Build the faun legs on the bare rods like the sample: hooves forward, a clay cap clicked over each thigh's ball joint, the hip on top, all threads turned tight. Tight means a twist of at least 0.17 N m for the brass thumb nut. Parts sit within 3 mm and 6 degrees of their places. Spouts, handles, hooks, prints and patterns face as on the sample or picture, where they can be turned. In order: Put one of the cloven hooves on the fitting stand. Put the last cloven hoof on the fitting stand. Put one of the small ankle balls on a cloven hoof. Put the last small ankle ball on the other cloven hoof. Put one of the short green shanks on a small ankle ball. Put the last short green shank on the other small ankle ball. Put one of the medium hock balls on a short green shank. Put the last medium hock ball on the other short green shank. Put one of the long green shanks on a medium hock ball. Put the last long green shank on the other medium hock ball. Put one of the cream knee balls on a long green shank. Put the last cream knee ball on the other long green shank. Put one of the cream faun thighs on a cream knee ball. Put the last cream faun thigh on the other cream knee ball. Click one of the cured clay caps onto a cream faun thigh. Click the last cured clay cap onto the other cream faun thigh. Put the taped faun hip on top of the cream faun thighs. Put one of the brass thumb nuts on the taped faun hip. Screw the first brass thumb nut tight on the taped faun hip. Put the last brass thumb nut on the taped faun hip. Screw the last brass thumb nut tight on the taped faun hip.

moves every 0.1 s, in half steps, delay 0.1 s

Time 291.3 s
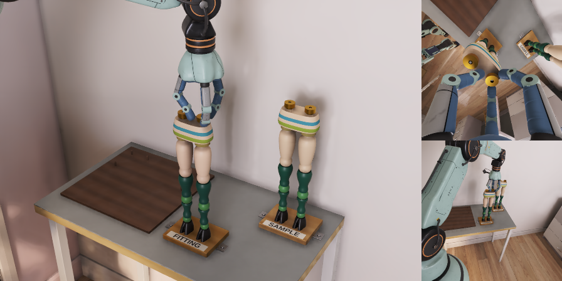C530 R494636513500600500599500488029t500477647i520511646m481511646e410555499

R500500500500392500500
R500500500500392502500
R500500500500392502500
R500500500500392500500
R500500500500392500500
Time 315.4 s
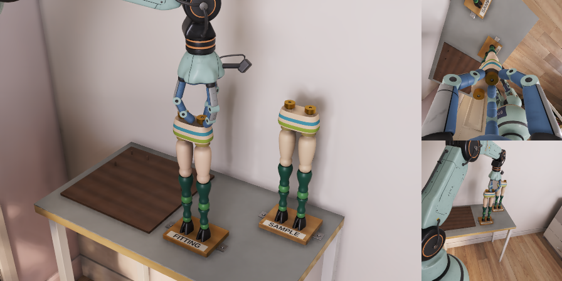C530 R494637513499600500467500406029t500477647i519512647m481511646e410555499

R500500500500394500500
R500500500500394500500
R500500500500392500500
R500500500500392500500
R500500500500392500500
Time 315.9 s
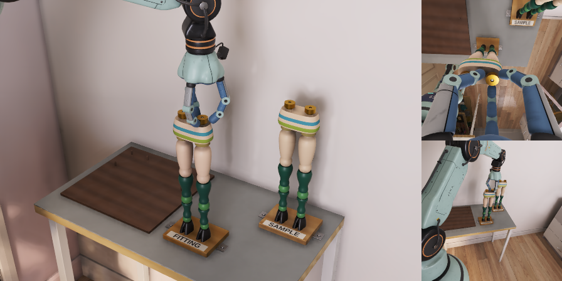C530 R494637513499600500564500423029t500477647i519512647m481511646e410555499

R500500500500394500500m499500500
R500500500500392500500
R500500500500392502500
R500500500500392502500
R502500500500394500500
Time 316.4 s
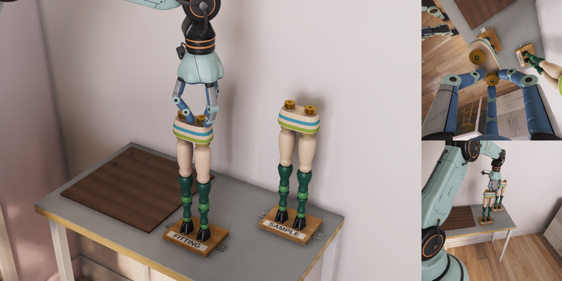C530 R494637513499600500599501516029t500477647i519512647m480511646e411555499

R500500500500392500500
R500500500500392500500
R500500500500394500500
R500500500500392500500
R500500500500392500500
